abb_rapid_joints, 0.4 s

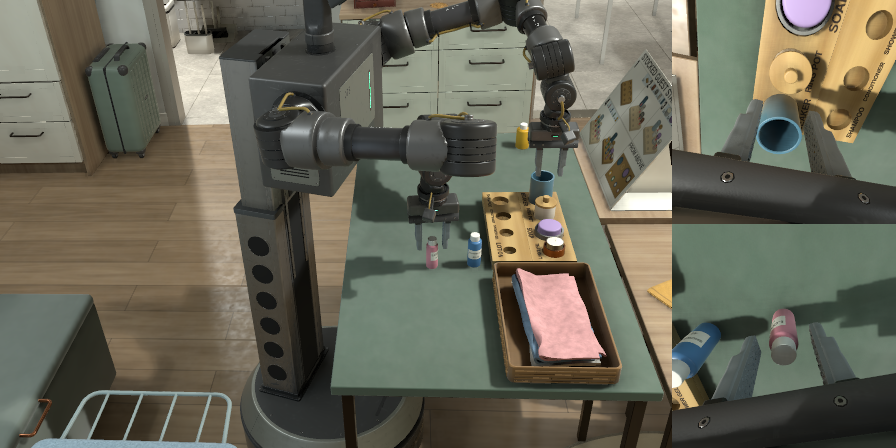R joints 98 7 -110 133 -71 -7 -79, 334 -88 68, 0 0 -100, -92 -39 1, 48. L joints 108 22 -115 96 -70 15 88, 551 185 143, 0 0 -100, -96 -27 0, 41. Torso joints 727. Base. Camera 696 -1444 1081, -34 76 -56, 93 37 -6
T_ROB_R: MoveAbsJ [97.8,6.7,-109.9,133.3,-70.7,-6.8,-78.8], vmax, fine, tool0;
T_ROB_R: g_MoveTo 47.8;
T_ROB_L: MoveAbsJ [108.3,21.8,-115.2,95.8,-70.0,15.0,88.4], vmax, fine, tool0;
T_ROB_L: g_MoveTo 40.8;
Set_torso [727.2];
Set_base [0.0,0.0,0.0];

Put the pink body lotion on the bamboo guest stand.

T_ROB_R: MoveAbsJ [95.9,6.4,-111.1,132.1,-70.8,-8.9,-79.8], vmax, fine, tool0;
T_ROB_L: MoveAbsJ [111.6,31.5,-117.9,99.6,-70.9,15.3,71.5], vmax, fine, tool0;
T_ROB_L: g_MoveTo 45.3;
